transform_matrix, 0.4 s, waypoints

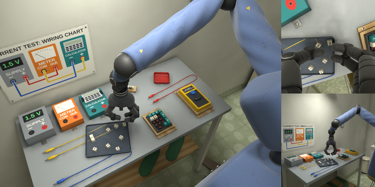R 571 226 61, 0 1 -100, -37 -93 -1, 14, tips 0 -19 159, 15 18 160, -15 17 160. Camera -62 420 954, 62 -28 -74, -40 -92 1
matrix: 0.929 -0.369 0.001 0.571 -0.369 -0.929 0.006 0.226 -0.002 -0.006 -1.000 0.061; gripper: 0.014; thumb: 0.000 -0.019 0.159; index: 0.015 0.018 0.160; middle: -0.015 0.017 0.160

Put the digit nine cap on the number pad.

matrix: 0.589 -0.808 0.008 0.575 -0.808 -0.589 0.005 0.264 0.001 -0.010 -1.000 0.035
